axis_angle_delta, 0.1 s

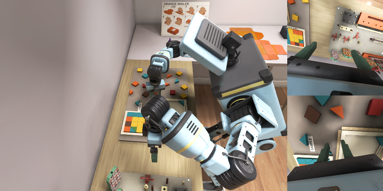R 487 -69 874, 0 1 -100, -96 -28 0, 36. L 451 435 1124, 0 0 -100, 0 100 0, 110. Base. Camera 418 873 1831, 11 -70 -70, -99 -11 -4

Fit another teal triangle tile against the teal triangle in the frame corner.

right position: 5.2 0.4 0.0; rotation: -0.06 -0.02 -1.00 8.0
left position: 0.0 0.0 0.0
